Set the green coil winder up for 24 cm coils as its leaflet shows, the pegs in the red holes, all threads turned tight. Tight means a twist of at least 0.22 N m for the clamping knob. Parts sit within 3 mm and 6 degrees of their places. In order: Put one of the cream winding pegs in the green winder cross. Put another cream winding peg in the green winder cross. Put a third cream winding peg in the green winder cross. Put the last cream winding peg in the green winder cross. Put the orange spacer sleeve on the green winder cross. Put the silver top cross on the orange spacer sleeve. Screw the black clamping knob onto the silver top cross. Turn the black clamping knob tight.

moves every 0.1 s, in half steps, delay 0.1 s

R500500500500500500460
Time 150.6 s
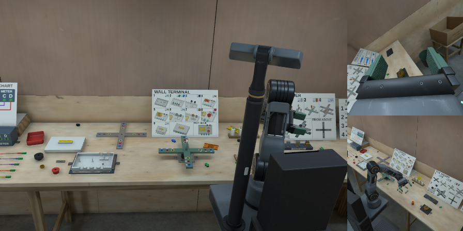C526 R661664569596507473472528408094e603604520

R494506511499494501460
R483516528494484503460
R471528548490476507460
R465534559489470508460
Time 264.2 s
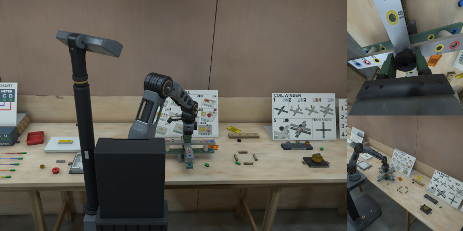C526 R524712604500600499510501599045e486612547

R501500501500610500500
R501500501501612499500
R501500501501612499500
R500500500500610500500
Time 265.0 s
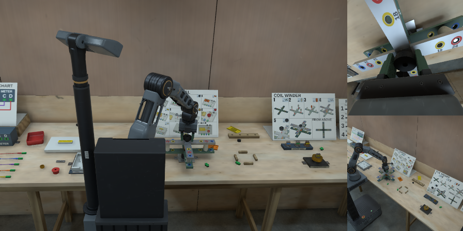C526 R524712605500600500598500480045e486612547

R500500500500524500500
hold
hold
hold
hold
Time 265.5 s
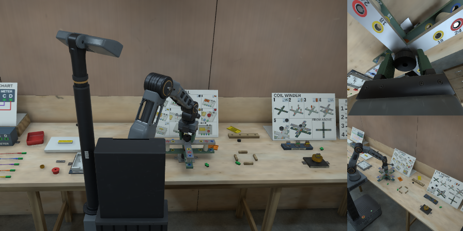C526 R524712605500600500592500462054e486612547

hold
R500500500500452500500
R500500500500406500500
R500500500500390500500
R500500500500390500500
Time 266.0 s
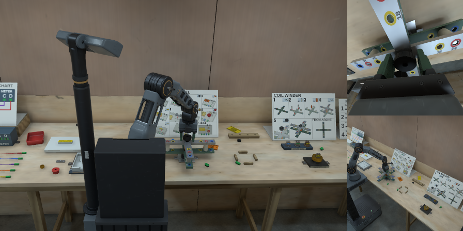C526 R524712605500600500600500506054e486612547

R500500500500390500500
R500500500500388500500
R500500500500388500500
R500500500500390500500
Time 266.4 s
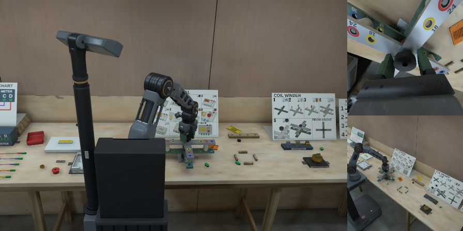C526 R524712605500600500563500578054e486612547

R500500500500388500500
R500500500500388500500
R500500500500390500500
R500500500500390500500
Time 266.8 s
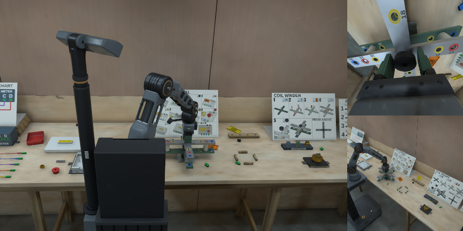C526 R524712605500600500473500596054e486612547

R500498500500390500500
R500498500500388500500
R500500500500390500500
R500500500500390500500
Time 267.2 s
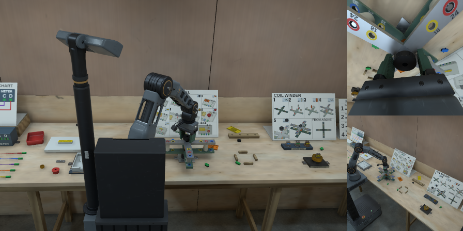C526 R524712605500600500411500545054e486612547

R500500500500388500500
R500500500500390500500
R500500500500390500500
R500500500500390500500
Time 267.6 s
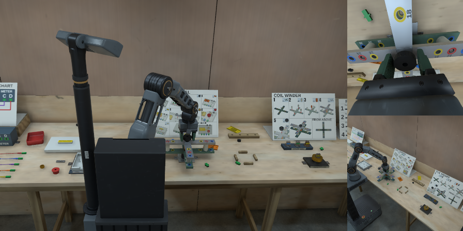C526 R524712605500600500407500464054e486612547

R500500500500388500500
R500500500500390500500
R500500500501390499500
R500500500501398499500
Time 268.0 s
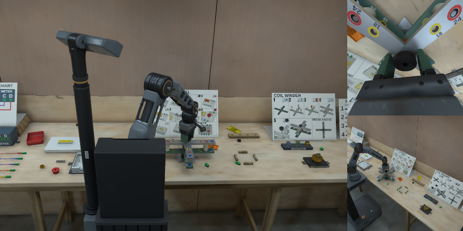C526 R524712605500600500464500407054e486612547

R500500500500436500500
R500500500500476500500
hold
R500500500500502500485
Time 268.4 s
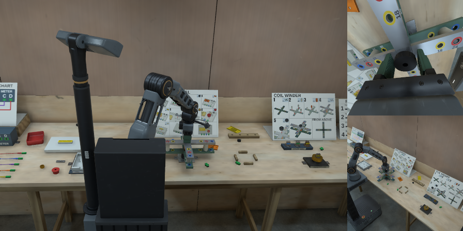C526 R524712604500600500493500400054e486612547

hold
hold
hold
hold
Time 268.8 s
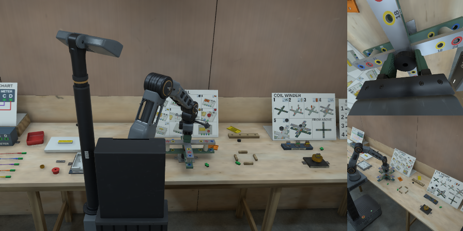C526 R524712604500600500492500400042e486612547

hold
R500500500500508500500
R500500500500546500500
R500500500500588500500
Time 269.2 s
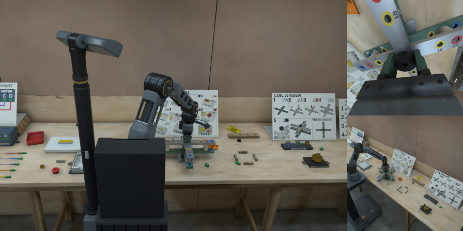C526 R524712604500600500485500401042e486612547

R500500500500606500500
R500500500500608500500
R500500500500610500500
R500500500500612500500
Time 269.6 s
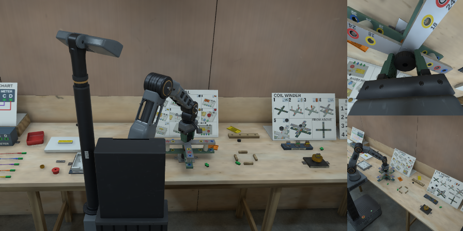C526 R524712604500600500419500441042e486612547

R500500500500612500500
R500500500500610500500
R500500500500610500500
R500500500501612501500
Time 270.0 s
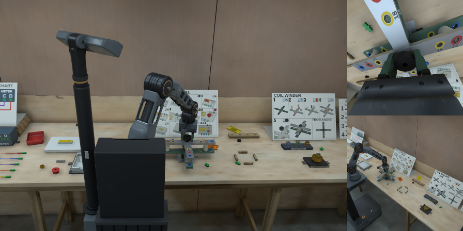C526 R524712604500600500402500520042e486612547

R500500500501612501500
R500500500500610500500
R500500500500610500500
R500500500501612501500
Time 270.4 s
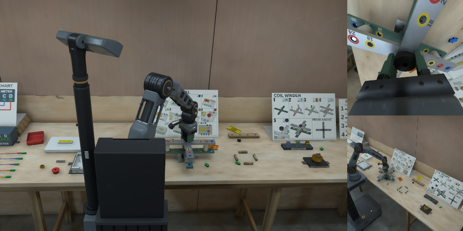C526 R524712604500600500459500591042e486612547

R500500500501612501500
R500500500501610501500
R500500500501612501500
R500500500501612501500
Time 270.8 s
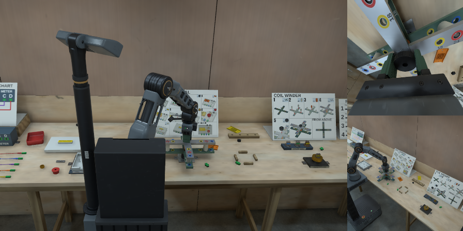C526 R524712604500600500540500592042e486612547

R500500500500612500500
R500500500500612500500
R500500500500610500500
R500500500500610500500
